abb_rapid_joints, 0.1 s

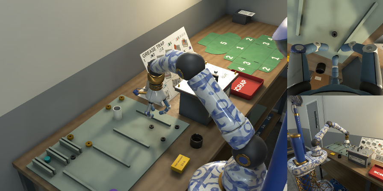R joints -1 42 -28 89 23 55 55, 552 -157 93, 0 1 -100, 1 -100 -1, 34, tips 0 -27 133, 21 12 133, -21 12 133. Torso joints 578. Base. Camera -133 813 1057, 50 -64 -59, -79 -61 -1
MoveAbsJ [-1.4,42.2,-28.3,89.4,23.3,54.6,54.9], vmax, fine, tool0;
g_MoveTo 34.5;
Set_thumb [0.0,-26.7,132.9];
Set_index [21.2,12.4,132.6];
Set_middle [-21.1,12.3,132.6];
Set_torso [577.7];
Set_base [0.0,0.0,0.0];

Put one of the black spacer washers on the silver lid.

MoveAbsJ [-2.1,45.8,-26.4,90.9,25.2,48.9,55.3], vmax, fine, tool0;
Set_thumb [0.0,-32.7,134.9];
Set_index [19.6,11.3,131.7];
Set_middle [-19.5,11.2,131.7];
Set_base [0.0,0.1,0.0];
